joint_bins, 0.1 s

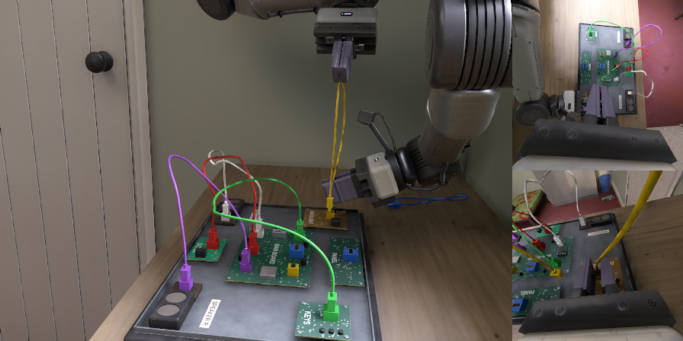R joints -3 5 -35 65 71 -83 60, 169 19 80, -57 73 -38, 79 62 0, 13. L joints 34 28 -89 121 -108 72 -65, 148 -1 286, -58 -33 -75, -50 87 0, 1. Torso joints 614. Base. Camera -476 -478 344, 66 70 -27, 73 -68 1

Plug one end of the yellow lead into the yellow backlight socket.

128 128 128 127 128 128 127 0 128 128 128 128 128 128 128 0 128 128 128 128
